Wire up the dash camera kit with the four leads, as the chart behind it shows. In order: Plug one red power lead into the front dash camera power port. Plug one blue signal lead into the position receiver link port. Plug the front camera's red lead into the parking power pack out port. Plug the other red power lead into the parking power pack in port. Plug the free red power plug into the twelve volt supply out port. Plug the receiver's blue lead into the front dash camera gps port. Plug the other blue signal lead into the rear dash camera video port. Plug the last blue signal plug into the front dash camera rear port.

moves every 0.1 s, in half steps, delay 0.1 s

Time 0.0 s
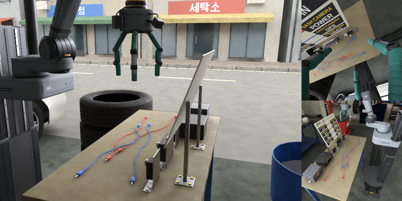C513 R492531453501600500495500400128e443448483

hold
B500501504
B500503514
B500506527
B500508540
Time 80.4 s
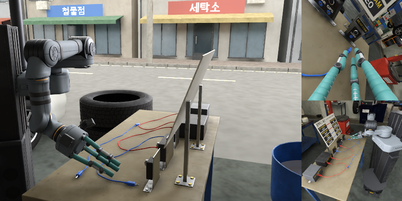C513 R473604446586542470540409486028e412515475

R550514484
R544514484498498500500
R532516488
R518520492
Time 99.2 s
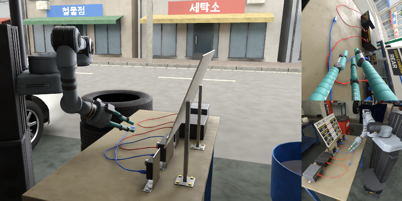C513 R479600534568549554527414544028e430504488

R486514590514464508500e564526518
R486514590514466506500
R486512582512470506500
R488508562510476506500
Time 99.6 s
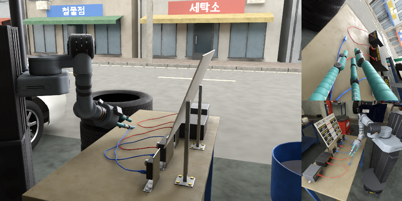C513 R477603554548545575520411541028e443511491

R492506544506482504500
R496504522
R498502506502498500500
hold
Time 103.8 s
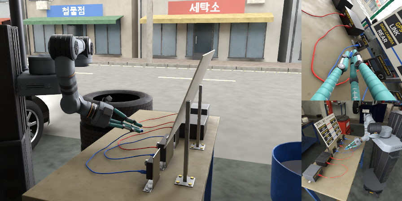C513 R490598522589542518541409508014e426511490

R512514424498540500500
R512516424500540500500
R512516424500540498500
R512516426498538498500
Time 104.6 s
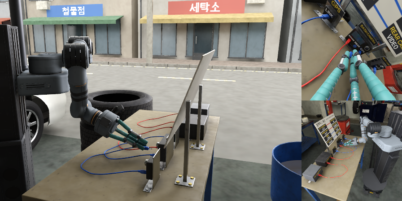C513 R497604492587542473540409488014e436518490

R510502498500502500500
hold
hold
hold
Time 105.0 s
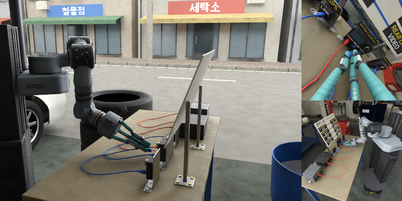C513 R499605491586542472540409487014e441519492

hold
R514500496
R528500492498500498500
R528502490
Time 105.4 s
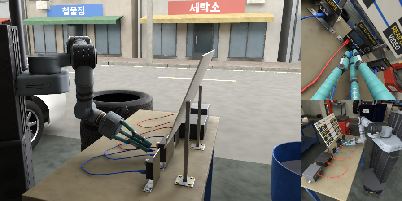C513 R501605491587542472540409487014e442519493

R522500494500502500500
R516498494
R514500496
R514502496
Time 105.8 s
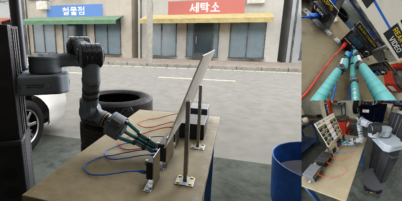C513 R506605489586541471539409487014e448518495

R516500496
hold
hold
hold
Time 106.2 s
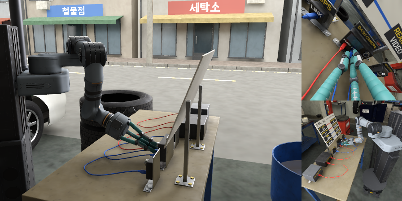C513 R507605489586542471540409487014e450517496

R512500496
R520500494
R526500492
R528500492
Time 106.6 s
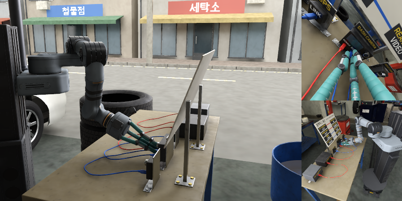C513 R508605489586542471540409487014e451517497

R522500494
hold
hold
R510500498
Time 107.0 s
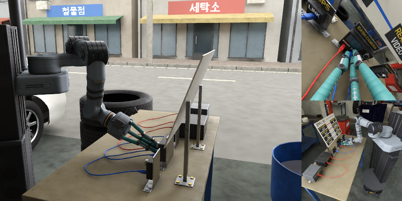C513 R509605488586543471540410486014e452516498

R500500500
R498500502
hold
hold
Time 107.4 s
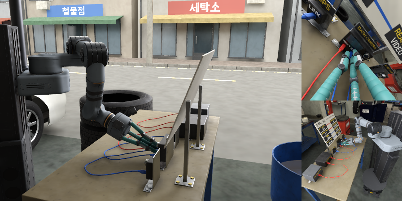C513 R509605488586541471539409487014e451517497

R500498500500500500514
hold
hold
hold
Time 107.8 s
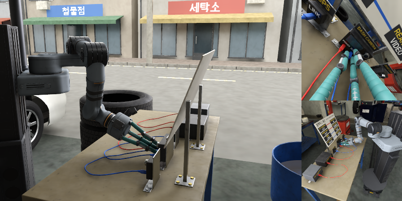C513 R509605488586541471539409487023e451517497

hold
hold
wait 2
R482490506
R464478512500500502540
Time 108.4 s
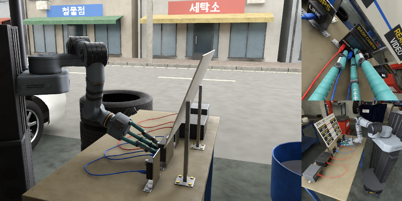C513 R509605489586541471539409488028e451517497

R458474514504498510540
R464478512508498520540
R474486508510500528500
R482492508510498532500
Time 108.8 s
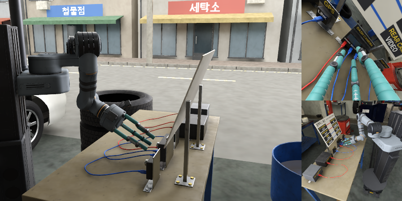C513 R500599491582551473548414484048e446508494

R484494506512498534500
R484494504512500534500
R484492504512500534500
R484490506512500534500e524420550
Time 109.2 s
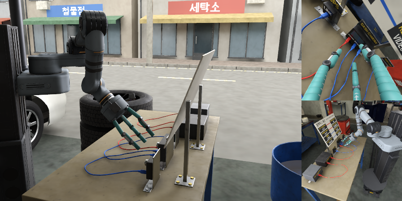C513 R497598492567571478568430478070e451490498

R484492506510498534500
R484492506508498530500
R488494504508500524500
R492496502506500518500
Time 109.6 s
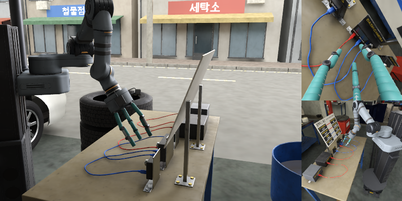C513 R493596494549586484582449475070e456475506

hold
R498498502
hold
hold
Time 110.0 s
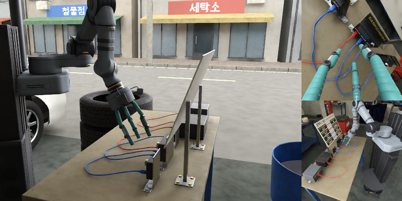C513 R492596494544589486585454474070e458471508

hold
hold
hold
hold
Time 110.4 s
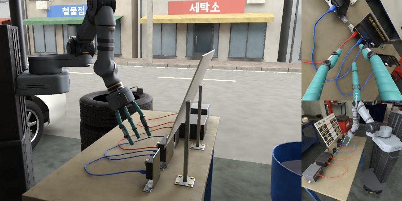C513 R492596494544589486585454474070e457471508

hold
hold
hold
hold
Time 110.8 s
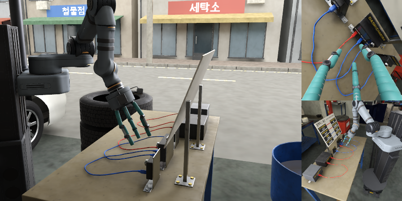C513 R492596494544589486585454474070e457471508

done
